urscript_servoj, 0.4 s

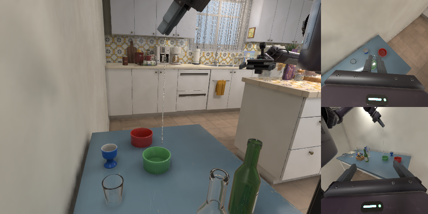R joints -37 46 18 143 -52 27 -141, 285 -66 294, 16 98 -11, 99 -16 -4, 110. L joints 51 102 -27 117 -71 4 -66, 478 442 407, 63 0 -78, 0 -100 0, 14. Torso joints 784. Camera 248 856 354, 47 -83 -31, -86 -50 3
servoj([-0.6511, 0.8031, 0.3072, 2.4871, -0.9079, 0.4654, -2.4567]) # right
rq_move(0) # right
servoj([0.8908, 1.7834, -0.4734, 2.0421, -1.2455, 0.0687, -1.1600]) # left
rq_move(222) # left
set_torso([0.784])

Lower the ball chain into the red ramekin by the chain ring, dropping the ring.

servoj([-0.6490, 0.8037, 0.3055, 2.4860, -0.9077, 0.4651, -2.4560]) # right
servoj([0.8607, 1.7054, -0.4084, 2.0159, -1.3076, 0.0220, -1.1618]) # left
rq_move(229) # left
